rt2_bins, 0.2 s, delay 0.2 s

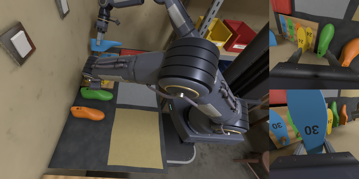R 627 -302 950, 17 48 -86, 0 87 49, 56. L 587 -12 914, 19 -49 -85, -6 86 -50, 78. Base. Camera 423 419 1414, -6 -62 -78, -99 -4 10

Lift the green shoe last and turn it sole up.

0 136 100 116 95 128 129 147 136 123 116 159 130 130 73 128 128 128
